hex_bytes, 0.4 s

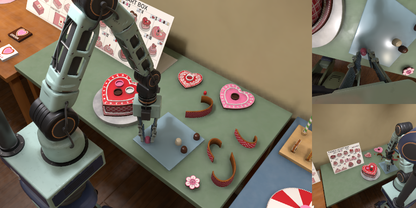R -38 1032 767, -2 99 -13, 99 1 -11, 24. Base. Camera 1074, 0 74 67, 100 1 0

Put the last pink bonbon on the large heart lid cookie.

8B17535A78037FF80FD4A800800800
